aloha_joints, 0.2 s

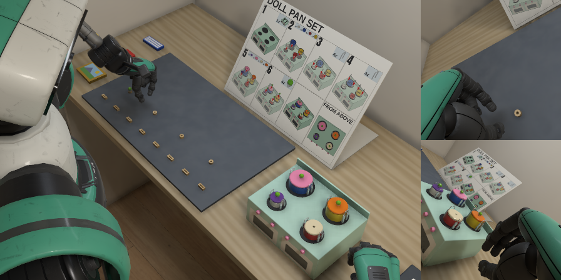R joints 23 22 -1 83 84 -74 -70, 538 -172 136, 21 46 -86, 36 79 50, 12, tips 15 33 124, 21 60 125, 4 61 125, -12 61 122, -28 63 109. L joints 11 111 -61 119 13 -30 117, 313 515 75, 0 -2 -100, -82 -57 1, 8, tips 15 -30 125, 15 -63 126, 7 -43 74, -9 -40 66, -22 -39 59. Torso joints 292. Base. Camera 99 -584 1029, 24 66 -71, 94 -34 0
[0.198, 1.933, -1.057, 2.079, 0.227, -0.522, 2.041, 0.09, 0.015, -0.030, 0.125, 0.015, -0.063, 0.126, 0.007, -0.043, 0.074, -0.009, -0.040, 0.066, -0.022, -0.039, 0.059, 0.403, 0.383, -0.025, 1.441, 1.461, -1.292, -1.223, 0.13, 0.015, 0.033, 0.124, 0.021, 0.060, 0.125, 0.004, 0.061, 0.125, -0.012, 0.061, 0.122, -0.028, 0.063, 0.109, 0.292, 0.000, 0.000, 0.000]

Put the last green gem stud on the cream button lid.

[0.229, 1.933, -1.153, 1.971, 0.176, -0.447, 2.116, 0.09, 0.015, -0.030, 0.125, 0.015, -0.063, 0.126, 0.007, -0.043, 0.074, -0.010, -0.040, 0.066, -0.021, -0.039, 0.059, 0.404, 0.384, -0.025, 1.441, 1.461, -1.292, -1.223, 0.13, 0.015, 0.033, 0.124, 0.021, 0.060, 0.125, 0.004, 0.061, 0.125, -0.013, 0.061, 0.122, -0.028, 0.063, 0.109, 0.292, 0.000, 0.000, 0.000]
